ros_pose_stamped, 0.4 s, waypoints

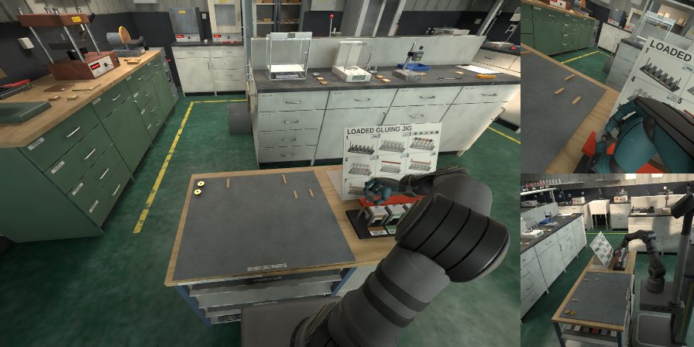R 410 -256 141, -2 41 -91, 100 -1 -2, 9, tips 15 23 91, 15 54 91, 5 37 53. Base. Camera 23 149 632, 74 -8 -67, -10 -99 0
pose: {position: {x: 0.4095, y: -0.2559, z: 0.1411}, orientation: {x: -0.696, y: -0.686, z: -0.142, w: 0.157}}
gripper: {position: 0.0094}
thumb: {thumb_x: 0.0147, thumb_y: 0.0235, thumb_z: 0.0906}
index: {index_x: 0.0153, index_y: 0.0537, index_z: 0.0914}
middle: {middle_x: 0.0051, middle_y: 0.0372, middle_z: 0.0534}
base: {forward: 0.0000, left: 0.0000, turn_left: 0.000}

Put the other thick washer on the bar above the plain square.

pose: {position: {x: 0.4093, y: -0.2559, z: 0.1350}, orientation: {x: -0.696, y: -0.686, z: -0.142, w: 0.157}}
gripper: {position: 0.0000}
thumb: {thumb_x: 0.0148, thumb_y: 0.0284, thumb_z: 0.0886}
index: {index_x: 0.0159, index_y: 0.0492, index_z: 0.0893}
